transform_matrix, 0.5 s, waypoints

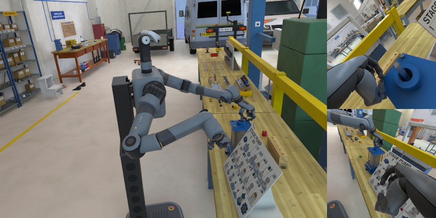R 330 -382 283, -17 38 -91, 91 42 1, 11, tips 17 28 107, 26 65 108, 6 44 75, -13 40 67. L 676 -39 225, 5 -3 -100, -82 57 -6, 2, tips 17 -32 107, 25 -57 109, 6 -44 72, -13 -40 64. Base. Camera -32 -1383 933, 11 92 -38, 99 -15 -7
right matrix: -0.386 0.907 -0.170 0.330 0.824 0.422 0.379 -0.382 0.415 0.006 -0.910 0.283; gripper: 0.011; thumb: 0.017 0.028 0.107; index: 0.026 0.065 0.108; middle: 0.006 0.044 0.075; ring: -0.013 0.040 0.067
left matrix: -0.575 -0.816 0.054 0.676 -0.818 0.574 -0.031 -0.039 -0.005 -0.062 -0.998 0.225; gripper: 0.002; thumb: 0.017 -0.032 0.107; index: 0.025 -0.057 0.109; middle: 0.006 -0.044 0.072; ring: -0.013 -0.040 0.064
base: 0.000 0.000 0.000

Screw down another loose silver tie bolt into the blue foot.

right matrix: -0.386 0.907 -0.171 0.330 0.824 0.422 0.379 -0.382 0.415 0.006 -0.910 0.283; thumb: 0.018 0.027 0.107; index: 0.025 0.065 0.108; middle: 0.006 0.044 0.074
left matrix: -0.986 -0.169 0.016 0.677 -0.169 0.983 -0.066 -0.042 -0.004 -0.068 -0.998 0.225; gripper: 0.003; thumb: 0.017 -0.031 0.107; index: 0.025 -0.059 0.109; middle: 0.006 -0.044 0.073
